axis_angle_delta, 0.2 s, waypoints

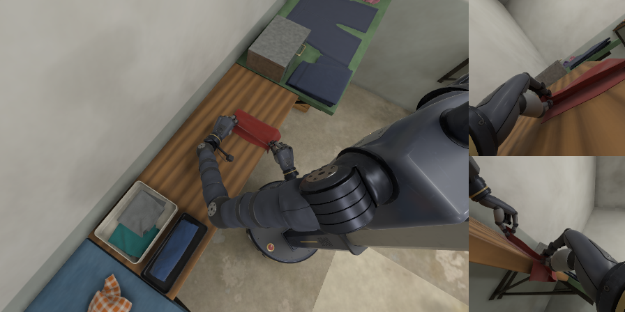R 345 34 19, 89 -14 -43, 43 -7 90, 0, tips 14 41 125, 21 49 125, 8 50 126, -10 43 56, -22 42 51. L 523 121 25, 31 -65 -70, -30 63 -72, 0, tips 16 -43 123, 23 -54 125, 6 -52 124, -10 -43 56, -22 -42 51. Base. Camera 121 445 876, 29 -25 -92, -54 -84 7

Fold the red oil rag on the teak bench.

right position: -0.2 0.5 -0.1; thumb: 0.3 2.5 -1.0; index: -0.2 -1.2 -0.5; middle: -0.3 -1.2 -0.7; ring: 0.0 0.0 0.0; little: 0.0 0.0 0.0
left position: -0.2 0.5 -0.1; gripper: 0.0; thumb: 0.1 -1.6 -0.7; index: -0.2 0.8 -0.4; middle: -0.1 0.7 -0.4; ring: 0.0 0.0 0.0; little: 0.1 0.1 0.0
